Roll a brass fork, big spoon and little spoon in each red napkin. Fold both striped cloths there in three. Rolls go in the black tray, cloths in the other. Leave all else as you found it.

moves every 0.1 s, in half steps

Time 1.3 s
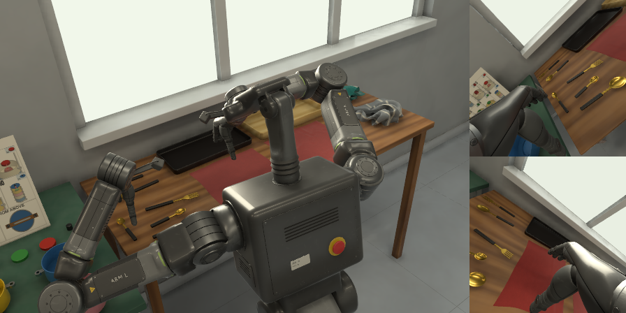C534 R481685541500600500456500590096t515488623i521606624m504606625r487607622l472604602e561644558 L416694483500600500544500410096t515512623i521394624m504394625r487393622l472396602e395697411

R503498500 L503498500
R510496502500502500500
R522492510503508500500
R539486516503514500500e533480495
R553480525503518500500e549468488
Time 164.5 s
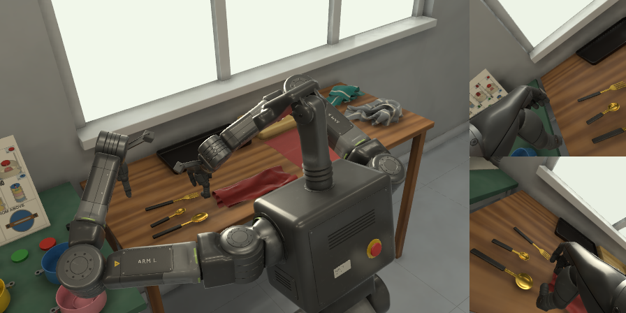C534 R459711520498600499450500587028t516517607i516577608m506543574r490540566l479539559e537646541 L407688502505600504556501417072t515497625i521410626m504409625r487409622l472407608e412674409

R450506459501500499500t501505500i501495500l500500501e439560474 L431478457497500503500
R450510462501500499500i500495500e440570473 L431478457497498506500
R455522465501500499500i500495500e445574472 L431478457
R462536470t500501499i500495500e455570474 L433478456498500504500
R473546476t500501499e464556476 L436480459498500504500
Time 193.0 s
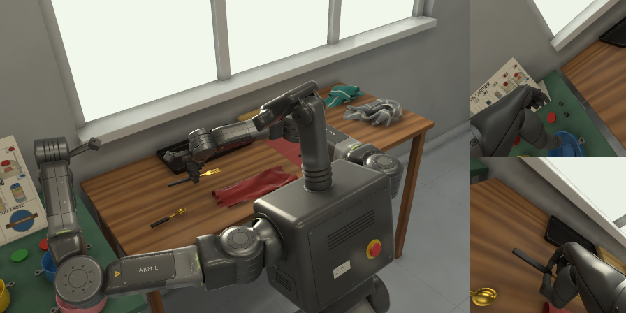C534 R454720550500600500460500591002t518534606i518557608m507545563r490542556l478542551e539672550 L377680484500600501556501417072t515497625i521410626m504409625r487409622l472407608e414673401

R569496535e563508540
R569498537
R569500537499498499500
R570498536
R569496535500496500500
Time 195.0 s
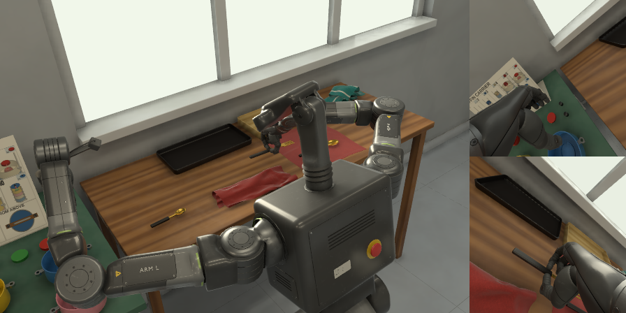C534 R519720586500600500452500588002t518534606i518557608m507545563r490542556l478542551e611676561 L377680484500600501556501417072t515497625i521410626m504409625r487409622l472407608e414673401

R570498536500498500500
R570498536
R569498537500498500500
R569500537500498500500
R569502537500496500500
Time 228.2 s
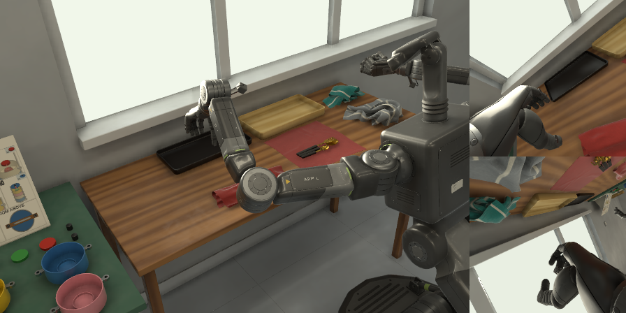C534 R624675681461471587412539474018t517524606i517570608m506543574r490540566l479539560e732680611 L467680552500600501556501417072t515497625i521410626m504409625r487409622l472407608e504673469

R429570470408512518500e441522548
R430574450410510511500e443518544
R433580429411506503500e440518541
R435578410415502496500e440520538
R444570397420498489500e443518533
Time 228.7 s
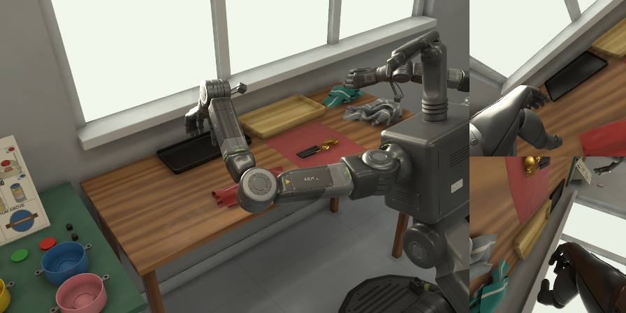C534 R607696670470539587406504466018t517524606i517570608m506543574r490540566l479539560e717685622 L467680552500600501556501417072t515497625i521410626m504409625r487409622l472407608e504673469

R456562386424494485500e445518528
R465550378429490481500e446516524
R475542377435488478500e447518521
R483530380443488476500e449516519
R494524386449486476500e454514515
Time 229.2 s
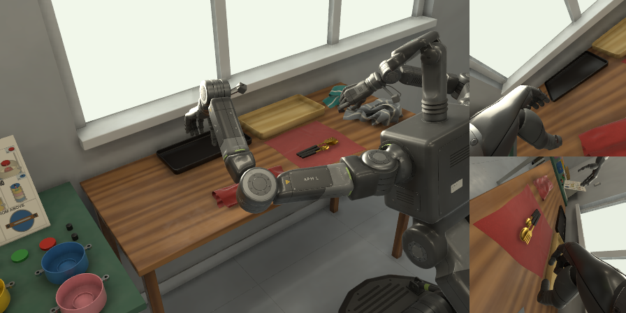C534 R598712640476586546408496460018t517524606i517570608m506543574r490540566l479539560e704689628 L467680552500600501556501417072t515497625i521410626m504409625r487409622l472407608e504673469

R502514395456484478500e460512512
R508506407461484478500e463512509
R511502417467486479500e464512508
R514498428473486482500e469510507
R516496443478488485500e476508506
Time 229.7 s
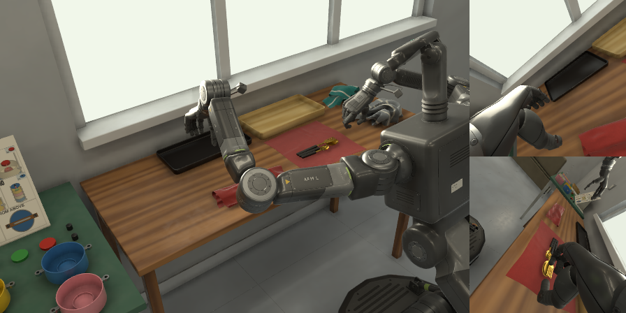C534 R599716613492599510414498449018t517524606i517570608m506543574r490540566l479539560e695692630 L467680552500600501556501417072t515497625i521410626m504409625r487409622l472407608e504673469

R514494455484490488500e480506505
R510494469489494491500
R508496482492496494500
R505498490
R503498497
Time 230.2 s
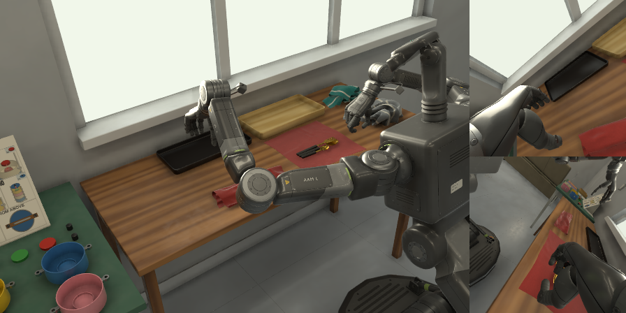C534 R601715605500600500417500444018t517524606i517570608m506543574r490540566l479539560e692693631 L467680552500600501556501417072t515497625i521410626m504409625r487409622l472407608e504673469

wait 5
R504498502
hold
hold
hold
Ri500501500
Rt501497506i499505507
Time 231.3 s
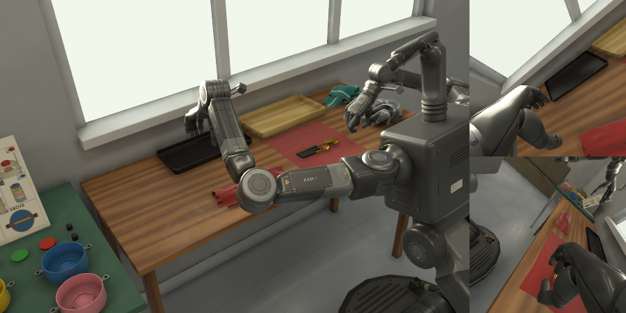C534 R602715605500600500417499444018t517524606i517570608m506543574r490540566l479539560e693693631 L467680552500600501556501417072t515497625i521410626m504409625r487409622l472407608e504673469

Rt501486515i497517516
Rt501474517i498529515
Rt499470510i500528507
Rt498478502
Rt498489499i501506499
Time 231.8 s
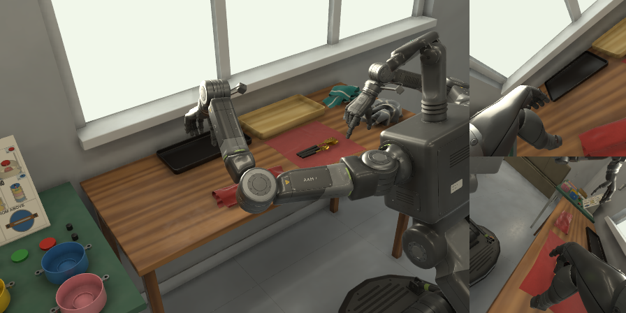C534 R602715605500600500417499444066t517492624i515604624m506543574r490540566l479539560e693693631 L467680552500600501556501417072t515497625i521410626m504409625r487409622l472407608e504673469

hold
hold
hold
Lt500502500i499498500m500504499r500501500
Lt500506500i497493500m500519492r500513498l501505502
Lt500511499i495488499m501540473r501541481l504532500
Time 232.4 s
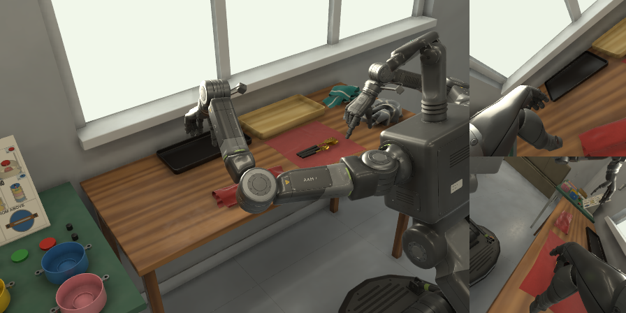C534 R602715605500600500417499444071t516488623i515605624m506543574r490540566l479539560e692693631 L467680552500600501556501417072t515500625i519404626m503423620r487418621l473411609e504673469

Lt500513498i495488498m502540459r502546461l507552481
Lm504525460r503533451l506546456
Lm502507479r502512467l502520454
Lm500502493l500502472
Lm500501496l499497491
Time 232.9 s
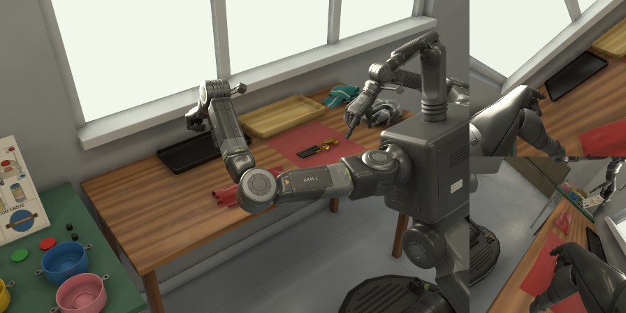C534 R602715605500600500417499444071t516488623i515605624m506543574r490540566l479539560e692693631 L467680552500600501556501417071t515512623i515395624m506456578r490460570l478461562e504673469

Lr500500496l501499497
L506498500500502500500m500500497
R501500499 L515502502500506500500
R501502499t500502501i500498501 L529506506500514500500t501498501i500502501
R503504497 L542510508500520500500r500500499
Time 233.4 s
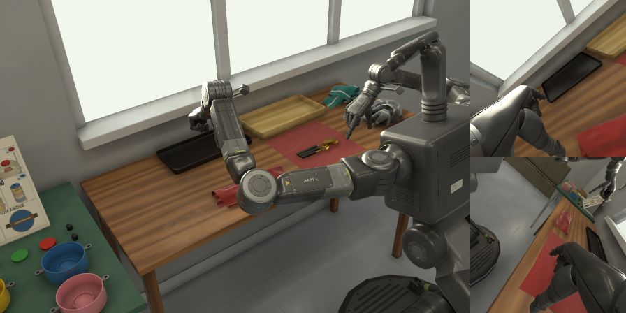C534 R602715605500600500417499444071t516488623i515605624m506543574r490540566l479539560e692693631 L469681553500600501553500415071t515512623i515395624m506457574r490460567l479461560e504673468

R504504499t500503501i500496501 L553514511500526500500t500496501i500504501
R503504500t500503501i500494502 L560518513500530500500
R501504499i500498501 L566520513500532500500t500497501i500503501
R501504499t499502501i499497501 L567520515500534500500t500493502i500507502m500500499r500500499l500500499
R501504499t500506501i500494501m500500499r500500498l500500499 L566520513500534500500t500495500i500505500m499500500r500499500
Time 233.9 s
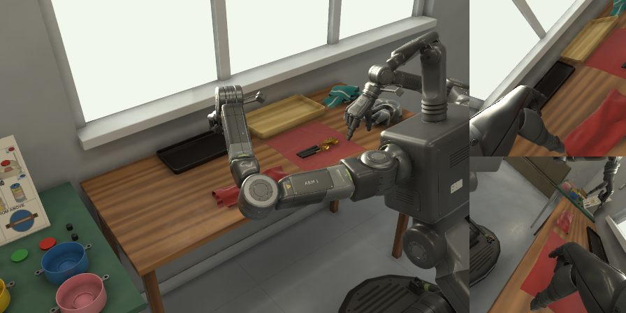C534 R602717605500600499417499444063t515493624i515599626m506543574r490540566l479539560e693694630 L485687556500600500527500404060t515505625i515403626m506456574r490460566l479461559e505675466

R503506500t500503500i500499500m500501500r499500500l500501500 L567520515500534500500t500497501i500503501m500500499
R501506499t500503500i500499499m500501500l500500501 L566520513500534500500t500504499i500496499m500500501r500500501
R503504497i500499499m500500501r500500501l500500501 L567520515500534500500t500499499i500502499
R503504497t500505499i500497499 L567520515501534499500t500496499i500503499l500500501
R503504500t500501499i500496500 L569520513501534499500t500497499i500506499r500500499e500498503
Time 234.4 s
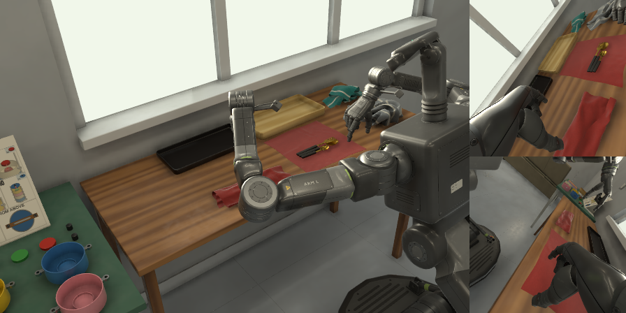C534 R602719605500600500417499444054t515499625i515594625m506544575r490540566l479539560e693694630 L502693560500600501497501400055t515501625i515406626m506457575r490460567l479461560e505677466

R501506499500498500500t500502499i500495500 L569520513500534500500t500497500e498500507
R501504499t500504500 L566520513500534500500t500495500i500505500
R503506497i500495500 L567524515499534499500i500505500
R501504499t500505500 L564522515500534500500t500495500
R501504499t500505500i500495500 L567524515500534500500t500495500i500505500
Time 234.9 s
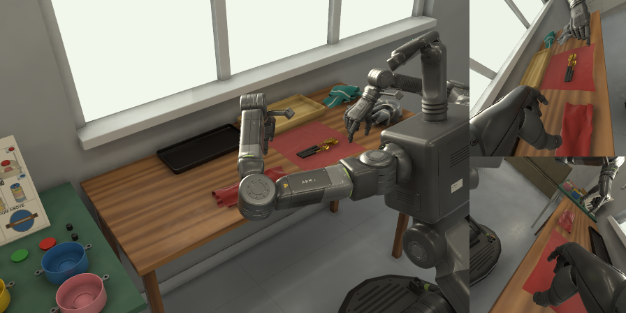C534 R602720604500600499418500443046t515504624i515587625m506544575r490540566l479539560e693695630 L518699564500600500468500405046t515495624i515413625m506456575r490460566l479461560e504678469

R501504499 L569528516500532500500
R501504499t500505500i500495500 L573534518500534500500t500496500i500505500
R501504499 L573542518500534500500t500496500
R501504499t500504500i500496500 L573544518500534500500t500496500i500504500
R501504499t500504500i500497500 L573546518500534500500t500496500e495516539
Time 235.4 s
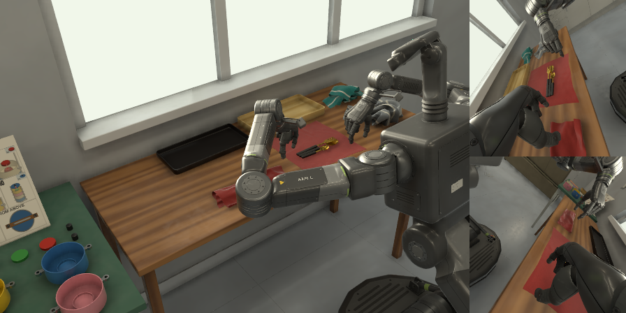C534 R602722604500600499418499443037t515510624i515581625m506544575r490540566l479539560e693696630 L535709568500600500442500418036t515489624i515419625m506456575r490460566l479461560e502682477

R501504499i500496500 L573546518501532499500t500496500i500504500
R503504497t500504500 L573546518501534499500t500496500
R503506497t500504500i500496500 L571546516500532500500t500496500i500504500
R501506499t500504500 L566542516500530500500t500496500
Rt500504500i500497500 L556536514500526500500t500496500i500503500
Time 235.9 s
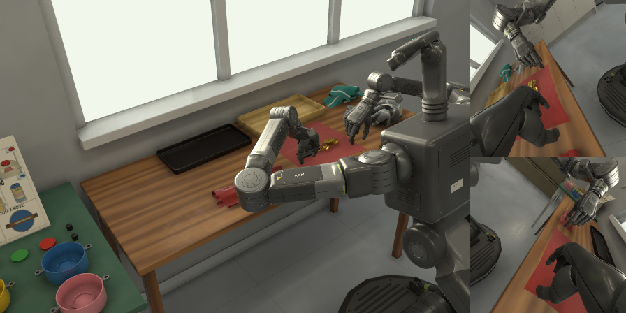C534 R602723604500600499418499443029t515516624i515576626m506544575r490540566l479539560e694696629 L551719572500600500424500435029t515484624i516424625m506456575r490460566l479461560e502688489

R501502499t499500500i500499500 L545528511500520500500t500499500
Rt500504499i500495499m500500499r500500499l500500499 L531518507500514500500t500494499i500507499m500500498r500500499l500500498
Rt500501500i500499500r500500499 L515508502t499500500i499500500m500500499r500500501l500501500
Rt500502500i500498500 L504500499t500496499i500504499r500500499l500500499
Rt500505500i500495500m500500499r500500499 Lt500501500i500498500m500500501r500500501l500500501
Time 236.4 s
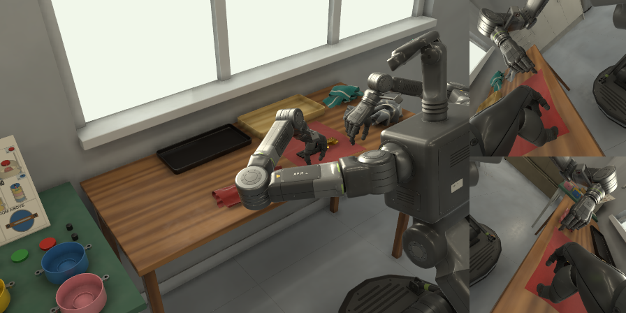C534 R602724604500600499418499443024t515519624i515573625m506544574r490540565l478539559e694697629 L557724574500600500417500444022t515479624i515428625m506457573r490460566l478461559e503691495

Rt500501500i500501500m500500501r500500501
Rm500500501r500500501
Rl501500501
hold
L499498499
hold
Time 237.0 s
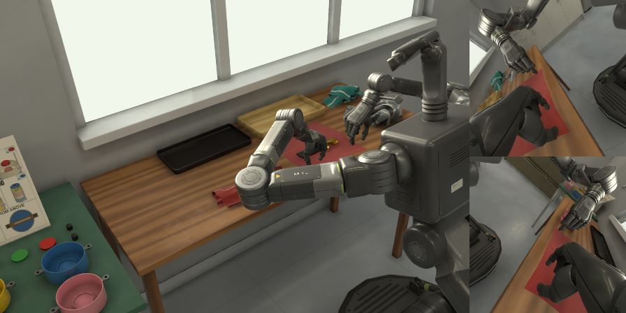C534 R602724604500600499418499443024t515520624i515574625m506543574r490540566l479539560e694697629 L557724574500600500417500444024t515480624i515427625m506457574r490460566l478461560e503691495

hold
hold
R500500497 L501500499
R500504497501502501500 L501504499500498500500
R500508494501506501500 L503508497500496500500
R502510496500506500500 L504510499500494500500
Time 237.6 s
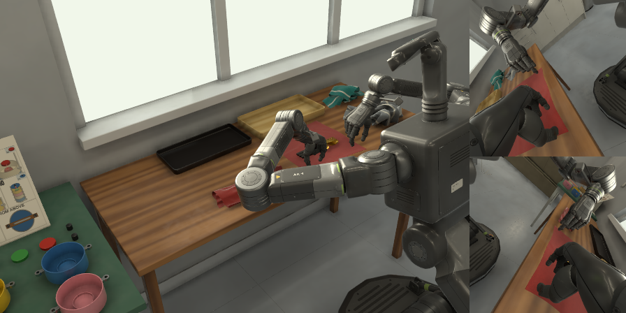C534 R601725604499600500416499445024t515520624i515574625m506543574r490540566l479539560e694697629 L557725574500600500418500442024t515480624i515427625m506457574r490460566l478461560e503691494

R500512494500508500500 L504512499500494500500
R500514494500508500500 L503514500500492500500
R500514494500508500500 L503516500500492500500
R500514494500508500500 L506514500500492500500e499500496
R500514494500508500500 L504512499500494500500
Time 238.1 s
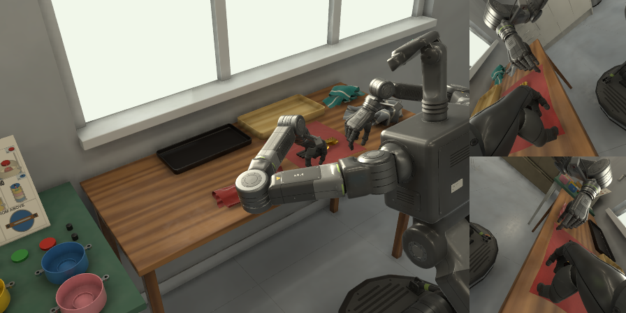C534 R601729603499600500413499450024t515520624i515574625m506543574r490540566l479539560e696699628 L558729574501600500422500438024t515480624i515427625m506457574r490460566l478461560e503692493

R500512494500506500500 L503510500500494500500
R500508494500504500500 L503510500501494499500
R500506497500504500500 L503506500
L501502499
R501500499
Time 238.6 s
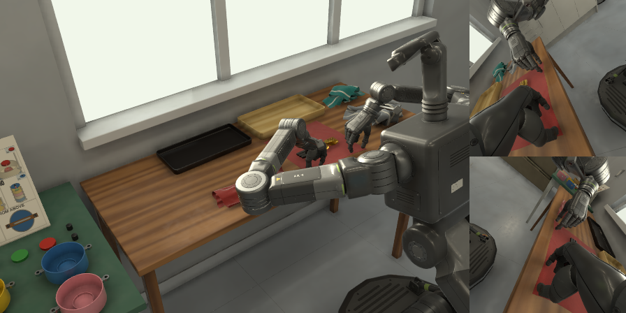C534 R601731602500600500411499454024t515520624i515574625m506543574r490540566l479539560e696700628 L558731575501600500424501435024t515480624i515427625m506457574r490460566l478461560e503693492

hold
hold
hold
hold
R500498497
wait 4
L501500499
R501500499 L501502499
R501502499
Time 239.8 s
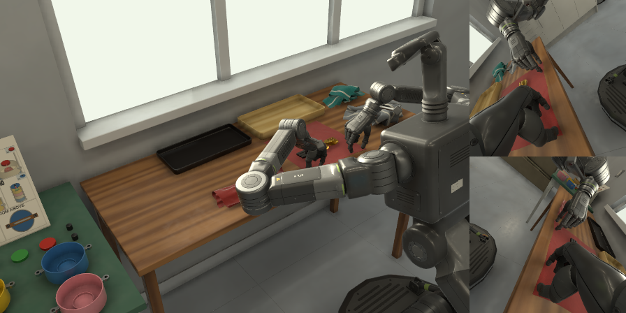C534 R601731602500600500411499454024t515520624i515574625m506543574r490540566l479539560e696700628 L558732575501600501424501435024t515480624i515427625m506457574r490460566l478461560e503693492

L501502499
R500502500
R500502500 L501502499
L501502499
R501502499
Lt500500501
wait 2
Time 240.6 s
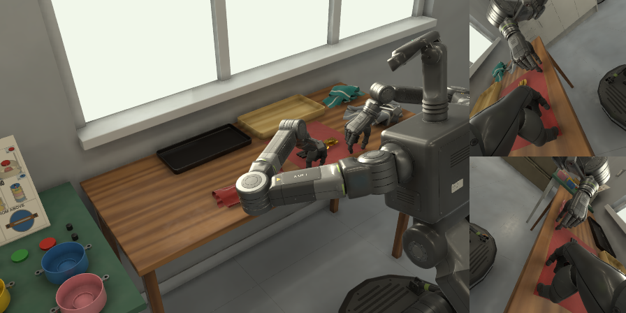C534 R601732602500600500411500454024t515520624i515574625m506543574r490540566l479539560e696700628 L558732575501600501424501435024t515480625i515427625m506457574r490460566l478461560e503693492

Rt500502500i500498500 Lt501498500i500501500
R499500499t500506499i500494499m500500498r500500498l500500498 Lt501493499i500505500m500500498r500500498l501500498
R497500497m500500497r500500497 L503502500500500500500m500500497r500500497
R497500497t500506499m500500497l500500497 L504500502i500505500m500500497l501500497
R499500496i500497500m500500497r500500497 L504500502t500495499i500504499m500500497r500500497
R499500496t500503500i500497500m500500497r500500497l500500498 L504500502t500496499i500504499m500500497r500500497l500500498
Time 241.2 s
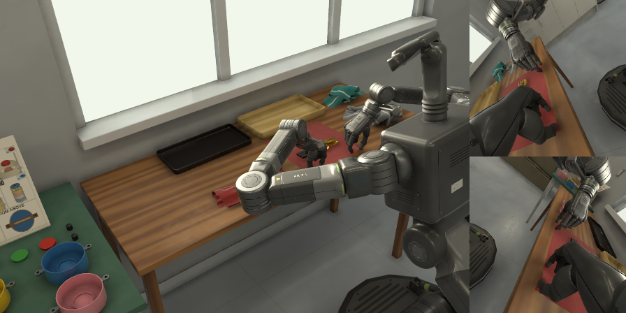C534 R600732602500600500411500454016t515526623i515570625m506544571r490540563l479539557e695700628 L559732575501600500424501435015t516474624i516432625m506457571r490460563l479461557e503693493

Rm500500497r500500497l500500498 Lm500500497r500500497l500500498
R497500497t500502500i500497500m500500497l500501498 L504500502t500498500m500500497l500500498
Rt500503500i500497500r500501498 Lm500499498r500499498l500499498
R497500497m500501498l500501499 L504500502t500498500i500501500
Rt500503500i500497500 L504500502i500501500
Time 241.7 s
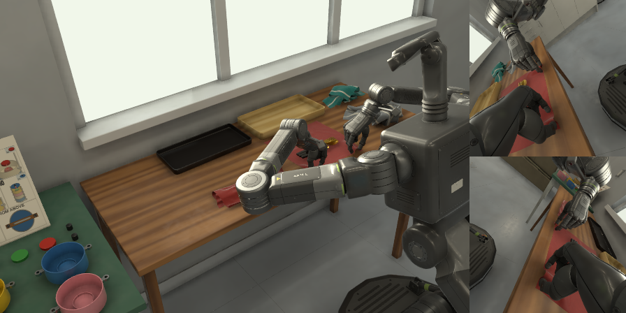C534 R600732601499600500411499454011t515528623i515566625m506544567r490541560l478540554e694701628 L559732576501600500424501435011t516471623i516435624m506456567r490460560l479460554e503693494

R499500499t500503500r500501499l500500499 Li500502500r499499499
R497500497i500497500 L504500502
Rt500503500i500497499 Lt500498500
Ri500497500 L503502500i500501500
Rt500502500 Li500501500
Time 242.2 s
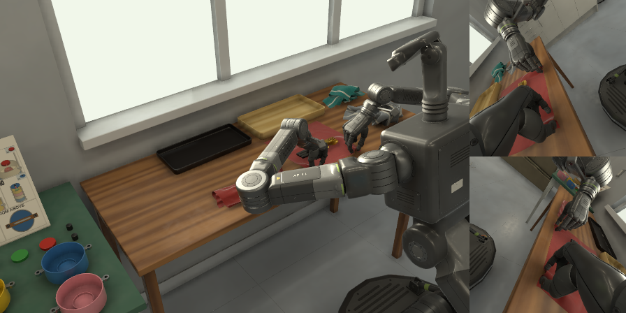C534 R599732601500600500411499454005t515533623i515562625m506544566r490542559l478540553e694701628 L560732576501600500424501435008t516469623i516437624m506456566r490459559l478460554e503694495

R500500497t500502500i500498500 Lt500498500
Rt500503500i500497499 Li500501500
Ri500497499
Li500502500
Rt500502500i500497500 Lt500498500
Rt500502499i500497499 L503500500t500497500i500503500m500500499r500499499l500500499
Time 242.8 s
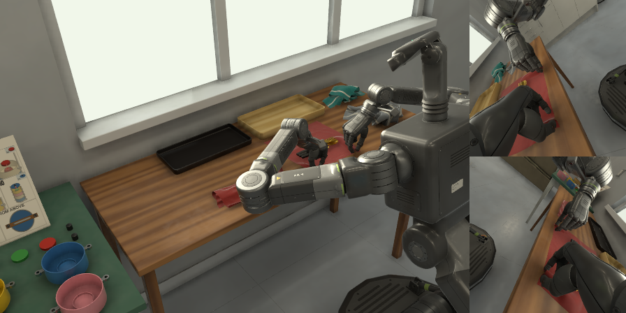C534 R599732601500600500411500454001t515536623i516560624m506544566r490542559l478540553e693701628 L560732576501600500424501435006t516468623i516438624m506456566r490459559l478460554e503694495

Rt500503499i500497499m500500499r499501499 Lt500496500
R499500499i501497499l500501499 L503502500i500503499m500500499l500499499
Ri500498500 Lt500497499i500503499m500500499
Rr500500499 L504500499i500503499r500500499
R500500497 Li500502500
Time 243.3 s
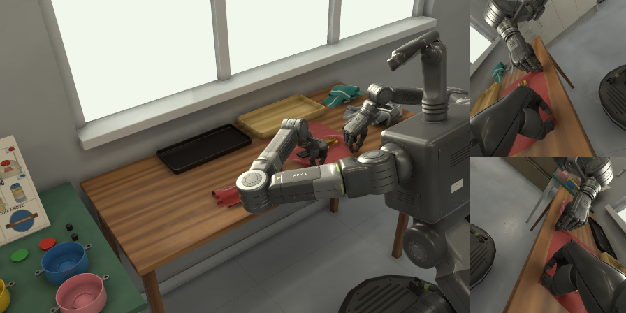C534 R599732601500600500411500454000t515538622i516556624m506544565r490543558l478541553e693701628 L560732577501600500424501435000t516464623i516441624m506456565r490458558l478459553e503694495

Rt500501500i500499500 Lt500499500
L501500499
Ri500499500 Li500501500
L500502497t500499500
Rt501500500i500501500l501500500
Ri500499500m500500501r500500501l501500501 Lt500499500i500502500
Rt500502500 L501500499t500499500
R499502499
Ri500498500m500500499r500500499l500500499 L503502500t500499500
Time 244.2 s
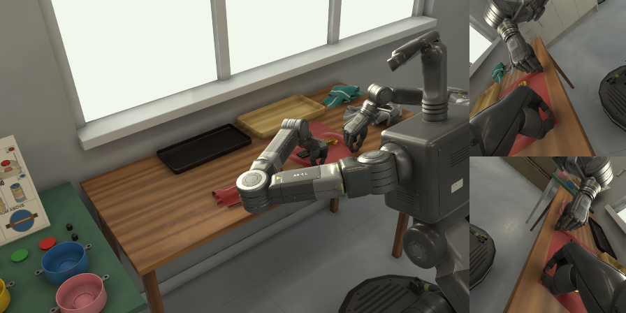C534 R598732601499600500411499454000t515539623i516555624m506544566r490542558l478541553e693701628 L561732577501600501424501435000t516461622i516444624m506456565r490458557l478459553e503694495

R499500499 Lt500499500i500502499
R499500499t500503500
Ri500498499 L503500500t500499500i500501500
R499500499
Rt501504499i501497499
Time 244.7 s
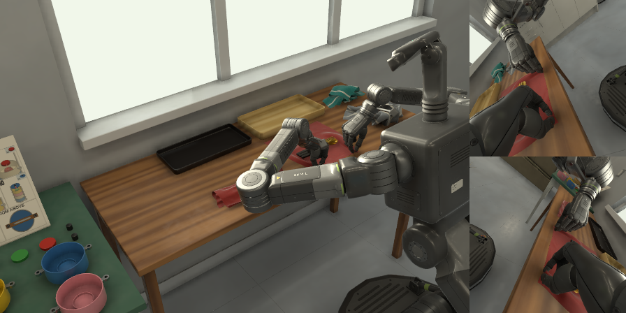C534 R598732600500600500411500454000t515539623i516555624m507544564r490542557l478541552e692701628 L561732577501600500424501435000t516461622i516445624m506456565r490458557l478459553e503694496

R497502497 L503502500
L503500500t500498500i500501500
R500500497i500497499
hold
Li500502500
hold
Lt500497499
Li500503499
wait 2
L501500499
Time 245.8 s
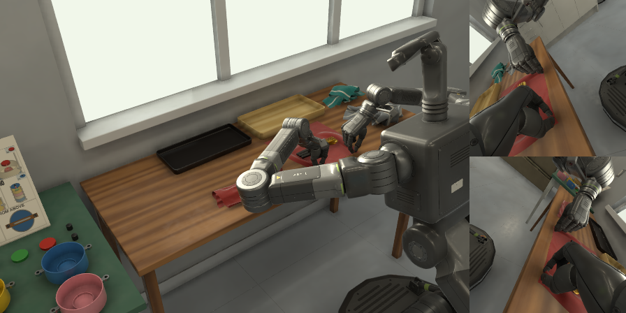C534 R597732600500600500411499454000t515540623i516555624m507544564r490542557l478541552e692701629 L561732577501600500424501435000t516461623i516446624m506456565r490458557l478459553e503694496

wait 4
R500494500t501505499i501496499 L500494500t500495499i501504499l501500499
R499488501t501506498i501495498m500501499r500501499l500500499 L500488503497500500500t500494498i501505498m500499499r500499499
R498480504499500499500i501494498 L498480504
R497474506496500498500r500501499 L497474506496500498500t500493498i501506498m500499499r500499499
R495470507494500497500m500500499 L495470507497498497500m500500499l500500499
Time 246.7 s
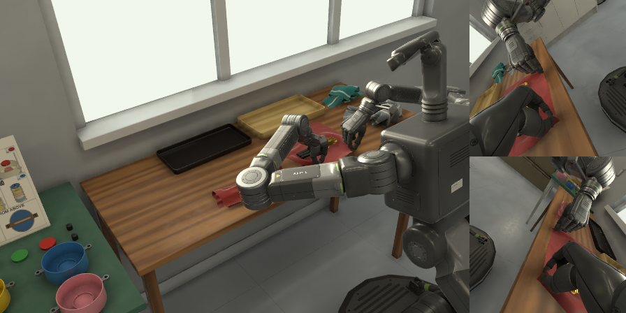C534 R597729601500600498411500454000t515540623i517555624m507545564r490543557l478541551e691700629 L561729578501600498424500435000t516460623i517446624m506455564r490457557l479459552e503693498

R492468510494500497500r500500499 L495468510494498497500
R491470514494500497500 L492468512493500495500r500500499
R489472518493500495500l500501500 L488470516493500495500
R489474518492500494500 L486474518493500495500
R486474518492500494500 L488474519493500495500
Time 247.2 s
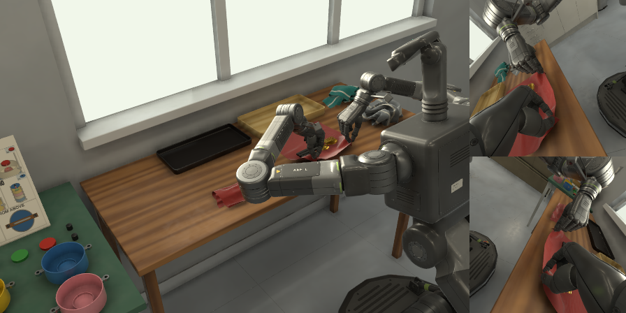C534 R595722604504600493411500454000t515540623i517555624m507545563r490543556l478542551e686697631 L558722581505600493425499434000t516460623i517445624m506455563r490457556l478459551e504690503

R486476521493500495500l501500500 L488476522493500495500
R485478522493500495500 L486478521492500494500
R485482525492500494500 L485482522492500494500
R483482526492500494500 L485484525492500494500
R485486525492500494500 L483486526490500495500
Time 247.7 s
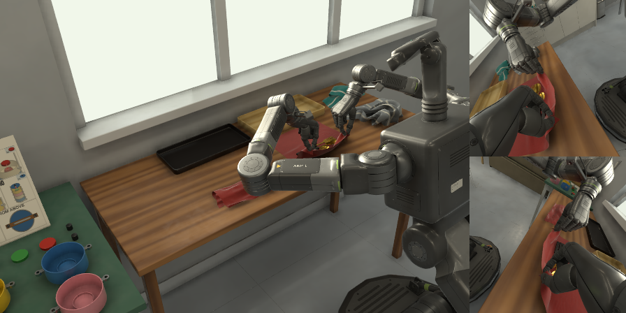C534 R591718609509599486411501454000t515540623i517554624m507545563r490543556l478542551e679695632 L555718586510599487425499434000t516460623i517445624m506455563r490457556l478459551e505689509

R482488525492500494500 L482488527490500495500
R483490523492500494500 L485490525492500494500
R485492522492500494500 L486492521492500494500
R489494518493500495500 L488492516493500495500
R492494512 L492494512
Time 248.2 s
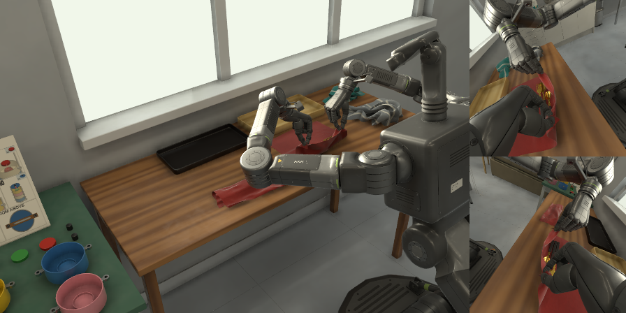C534 R587715616514597478411503454000t515540623i517554624m507545563r490543556l478542551e672694632 L551715593515596479425497434000t516460623i517445624m506455563r490457556l478459551e507688516

R497496506499500499500 L497496506497500500500
hold
L501498499500500500500
hold
hold
R501500504497500500500 L496500501499500499500
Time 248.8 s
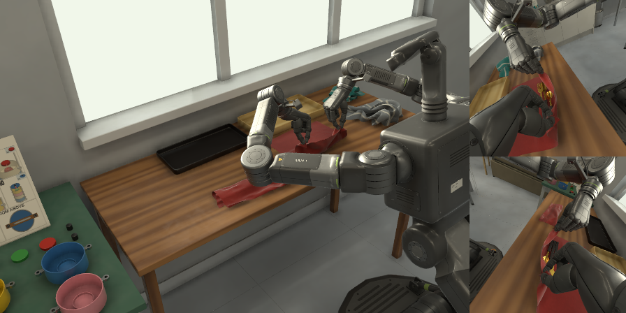C534 R586715617515596478412503454000t515540623i517554624m507545563r490543556l478542551e671693632 L550715594515596478424497435000t516460623i517445624m506455563r490457556l478459551e507688518

R499502511496502498500 L490502507497500497500
R498504518494502497500 L484504512494500497500
R495504524493500495500 L480506513493500495500e506496519
R494506529492500494500 L475508514492500494500
R494510532489500494500 L472510517492500494500
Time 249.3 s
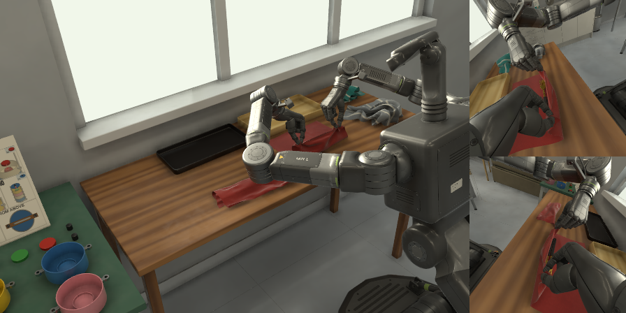C534 R585717622519594471411504454000t515540623i517555624m507545563r490543556l478542551e668694632 L545717597520594472424497435000t516460623i517445625m506455563r490457556l478459551e509688521

R493514531490500495500 L474512518492500494500
R493518528492500494500 L478516517492500494500
R493518525495500494500i501493498 L481518515492500494500i501508497
R495518521495500494500e476496497 L484518512493500495500
R498516515494500497500e482496498 L487516509494500497500
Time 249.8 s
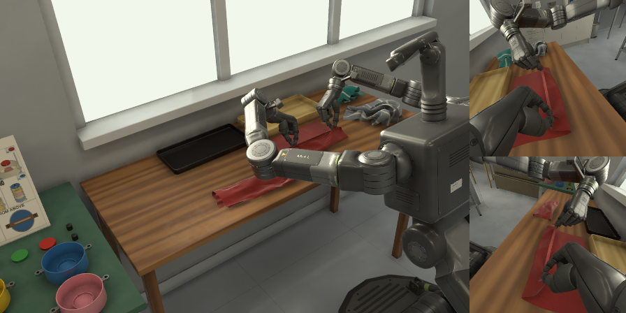C534 R583721629523591465411504454000t516542622i516557625m507545563r490543556l478542551e662694631 L540721601525591466424497435000t515458623i516444625m506455563r490457556l478459551e512689527

R499512511t500504499 L491512505496500498500
R503504506499500499500 L494506500
Rt500504499 L497502497499500501500
Ri501490497
R503500500
hold
Rt500504499i502488496
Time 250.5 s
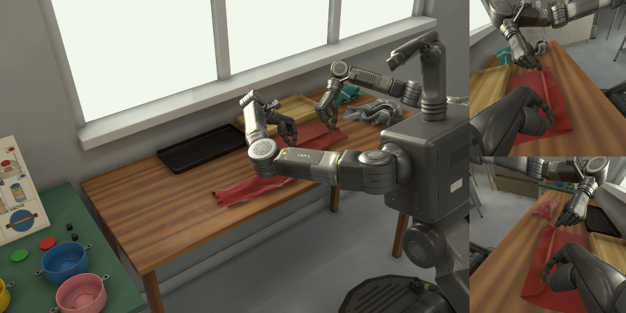C534 R582723630523590463412504454000t516544623i516558626m507545563r490543556l478542551e660694631 L540723602526590465424496435000t515458623i516443625m506455563r490457556l478459551e513690529

hold
R504500502 L499500499
R503504503500500497500 L497504500499500501500
R500508506499500496500 L494508503497500500500
R498512507497500497500 L494512505496500498500
R497516508497500497500 L494514505496500498500
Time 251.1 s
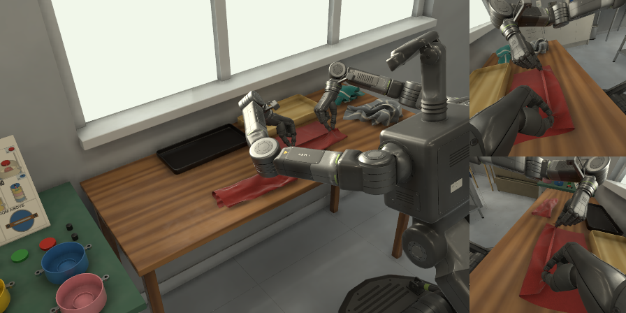C534 R582724631525589462412505454000t515544623i516558626m507545563r490543556l478542551e659694630 L539724603526589463424496435000t515458623i516443625m506455563r490457556l478459551e514690531

R497518508496500496500 L496516504494500500500
R497518506 L494518503
R497518506 L497520503497500500500
R498520504 L497518503
R501518504 L499514501
